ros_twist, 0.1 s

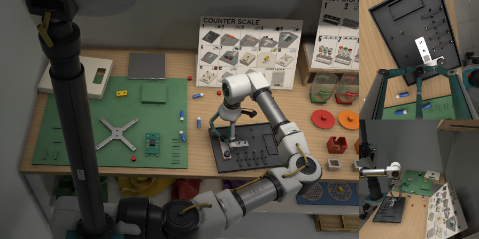R 558 -368 831, 1 0 -100, -75 66 -1, 27, tips 0 -20 200, 17 10 199, -17 10 199. Base. Camera -349 -182 2161, 59 -1 -81, 5 -100 5

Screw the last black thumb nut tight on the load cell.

twist: {linear: {x: 0.000, y: -0.006, z: 0.003}, angular: {x: -0.01, y: -0.01, z: 2.08}}
gripper: {position: 0.028}
thumb: {thumb_x: 0.000, thumb_y: 0.000, thumb_z: 0.000}
index: {index_x: 0.000, index_y: 0.000, index_z: 0.000}
middle: {middle_x: 0.000, middle_y: 0.000, middle_z: 0.000}
cmd_vel: {linear: {x: 0.000, y: 0.000}, angular: {z: 0.00}}
